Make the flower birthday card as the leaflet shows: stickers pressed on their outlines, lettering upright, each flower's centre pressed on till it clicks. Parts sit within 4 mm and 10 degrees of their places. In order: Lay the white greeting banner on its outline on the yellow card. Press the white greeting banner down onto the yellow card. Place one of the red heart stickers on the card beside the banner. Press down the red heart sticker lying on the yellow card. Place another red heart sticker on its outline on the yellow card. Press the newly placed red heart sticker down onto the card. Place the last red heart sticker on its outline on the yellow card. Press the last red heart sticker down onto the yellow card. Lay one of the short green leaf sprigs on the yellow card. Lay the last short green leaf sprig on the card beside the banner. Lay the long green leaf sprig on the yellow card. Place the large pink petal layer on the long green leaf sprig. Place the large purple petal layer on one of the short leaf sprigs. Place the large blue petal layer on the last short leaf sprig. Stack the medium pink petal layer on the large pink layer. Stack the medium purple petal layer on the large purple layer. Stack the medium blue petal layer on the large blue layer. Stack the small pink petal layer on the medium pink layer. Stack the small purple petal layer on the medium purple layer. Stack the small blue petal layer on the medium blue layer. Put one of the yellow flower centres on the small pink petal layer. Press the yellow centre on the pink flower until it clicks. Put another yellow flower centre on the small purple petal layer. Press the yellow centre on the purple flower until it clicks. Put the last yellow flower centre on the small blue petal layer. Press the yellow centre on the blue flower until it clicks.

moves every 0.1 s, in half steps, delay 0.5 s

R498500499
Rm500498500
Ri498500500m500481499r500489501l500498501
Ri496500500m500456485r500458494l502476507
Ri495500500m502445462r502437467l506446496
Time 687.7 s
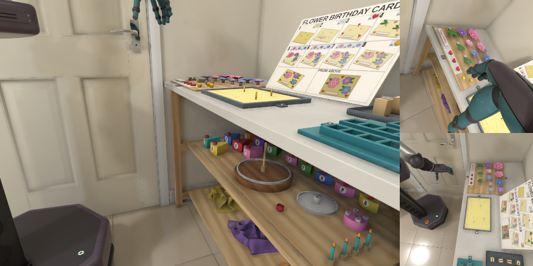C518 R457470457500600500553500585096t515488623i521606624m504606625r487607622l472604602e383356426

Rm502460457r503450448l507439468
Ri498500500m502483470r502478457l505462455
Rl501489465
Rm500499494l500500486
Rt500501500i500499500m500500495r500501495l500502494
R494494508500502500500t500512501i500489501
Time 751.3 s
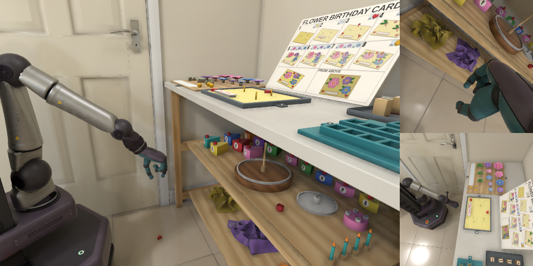C518 R454615457500600500595500531017t515525624i515570625m506544574r490540566l478539560e363509429

R476626549
R476626549
R476626549
R476626550
R476626550e571602608
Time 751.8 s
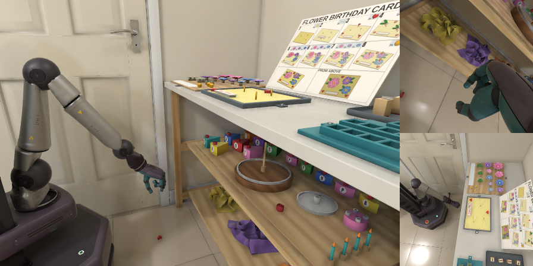C518 R450639467499600500595501531017t515525624i515570625m506544574r490540566l478539560e381515442

R476626550e560610603
R476626550e549616596
R476626550e541620590
R477624551e531624584
R476618549e520620574
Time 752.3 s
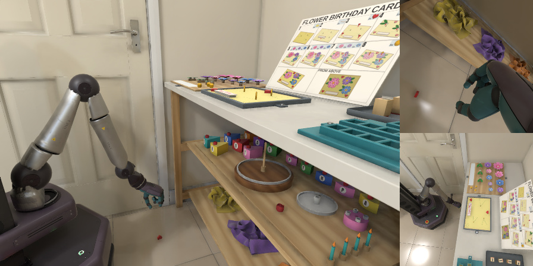C518 R445667478500600500595501531017t515525624i515570625m506544574r490540566l478539560e400532465

R478610545e509612565
R482592536
R487572529
R492546518
hold
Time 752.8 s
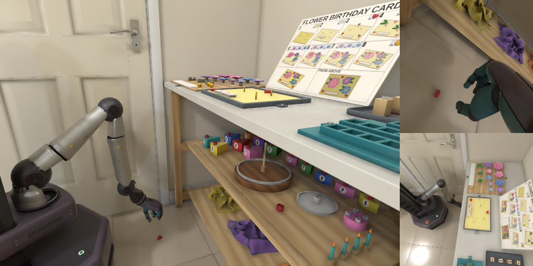C518 R440694489500600499595500531017t515525624i515570625m506544574r490540566l478539560e408557484

hold
R499500502
hold
hold
R498514499
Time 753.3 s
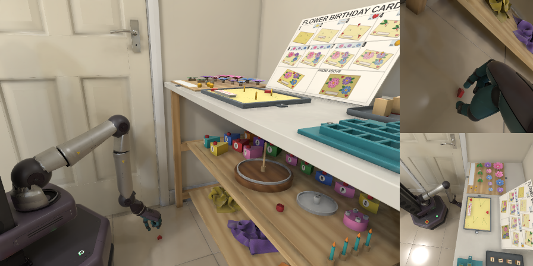C518 R437711496500600499595500531017t515525624i515570625m506544574r490540566l478539560e409572492

R497530497
R498540495
R500540496
R500532496
R502524496
R502512495
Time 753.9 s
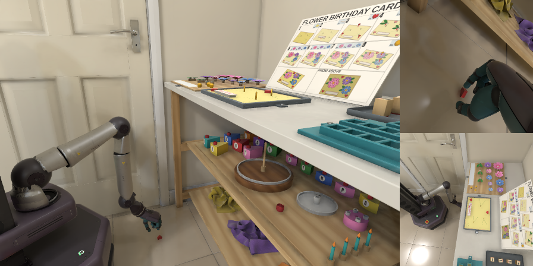C518 R437713496500600500595500531017t515525624i515570625m506544574r490540566l478539560e409574492

R503506493
R504500491
R507500490
R507498490
R507498490
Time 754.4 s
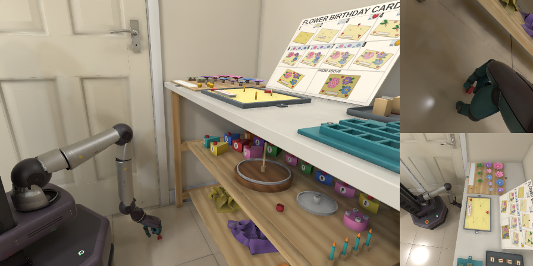C518 R437720495500600500595500531017t515525624i515570625m506544574r490540566l478539560e411581493

R503494493
R502488496502498501500
R501482498502494501500
R503478499500486500500
R507484499501478498500
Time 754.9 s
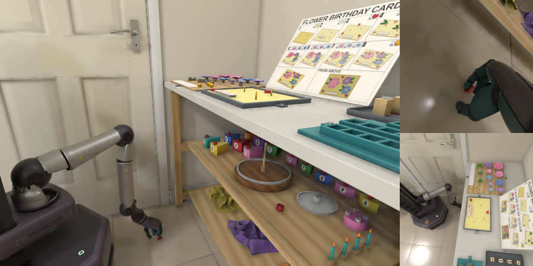C518 R438720493500600500595500531017t515525624i515570625m506544574r490540566l478539560e412581491

R510490498501468498500
R511496496500462500500
R513498495500456500500
R515498496500454500500
R515498496500452500500
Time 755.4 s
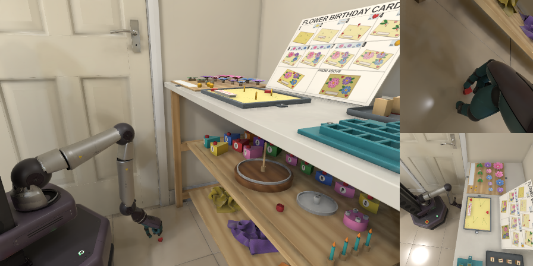C518 R439717492500600500593500538017t515525624i515570625m506544574r490540566l478539560e414578489

R515498496500452500500
R515498496502454501500
R513500495502454501500
R514498498502454501500
R512498497500456500500
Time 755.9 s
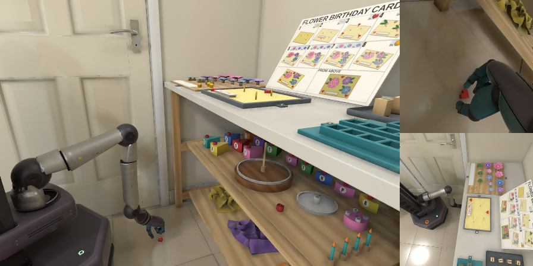C518 R441717492500600500576500565017t515525624i515570625m506544574r490540566l478539560e421578481

R512498497500460500500
R510498498500468500500
R506500496500476500500
R503500497500486500500
R501500498500492500500
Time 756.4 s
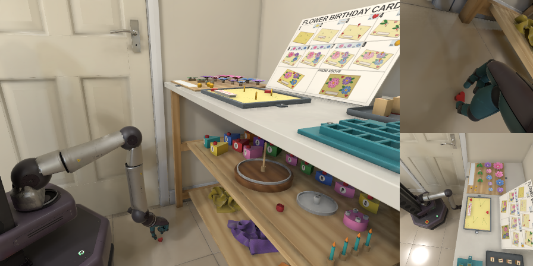C518 R444717491500600500550500587017t515525624i515570625m506544574r490540566l478539560e427578471

hold
hold
hold
hold
hold
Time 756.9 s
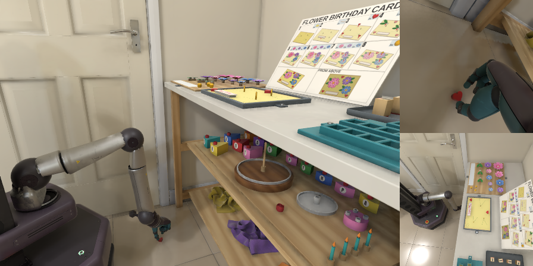C518 R446717490500600500534500594017t515525624i515570625m506544574r490540566l478539560e429578467

R502498501
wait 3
R500504500
R500512500
R500522500
R500528500
R500526500
R500520500
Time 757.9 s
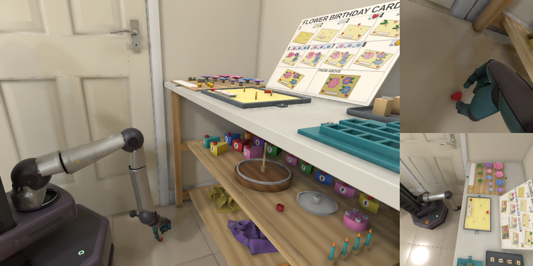C518 R446717491500600500534500594017t515525624i515570625m506544574r490540566l478539560e429578467

hold
R500504500
R500502500
hold
hold
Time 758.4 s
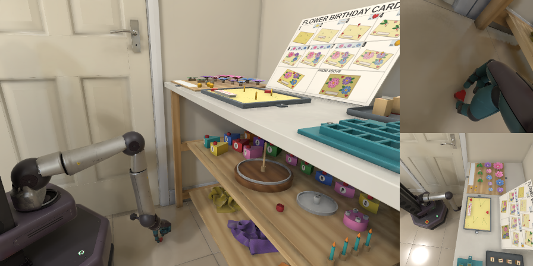C518 R446722491500600500534500594017t515525624i515570625m506544574r490540566l478539560e430583467

R500500500
R500498500t500499500
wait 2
Rt500504500i500495500
R500498500
Rt500504500i500495500
Rt500504500i501495500
Ri501495500
Rt500499500i500498500
R498498499t500502500i500497499m500500499r500500499l501500499
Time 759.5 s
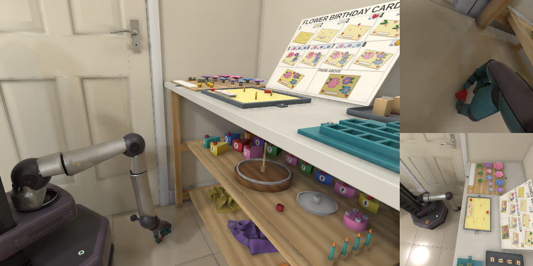C518 R446722491500600500534500594013t515527624i515566625m506544574r490540566l478539560e430584467

Rt500502499m500500498r500500498l501500498
Rt500505499i500496499m500500497
Rr500501498l500501498
hold
Rm500500499
hold
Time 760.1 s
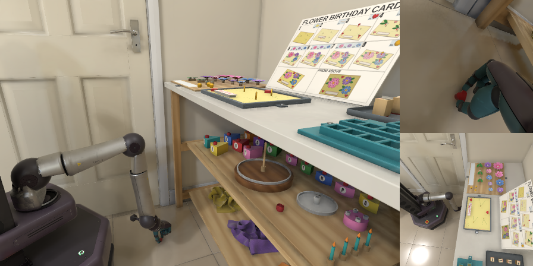C518 R446722491500600500534500594011t515528624i515563626m506544573r490540565l479539559e430583467

hold
R500496500
R500492500
R500488500
R500478500
R500466500
R500464500
R500476500
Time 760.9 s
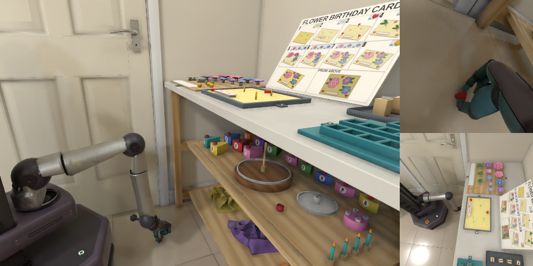C518 R446722491500600500534500594010t515529624i515563626m506544571r490541563l479540557e430583467

hold
hold
hold
R502482495500504500500
R503464488500512500500
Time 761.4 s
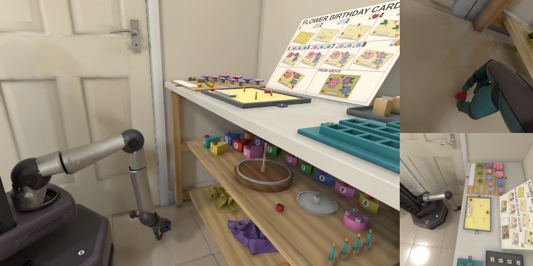C518 R446716491500600500534500594010t515529624i515563626m506544571r490541563l479540557e429578467

R505438478500520500500
R506420472500526500500
R508400466500532500500
R510388463500538500500
R511382461500540500500
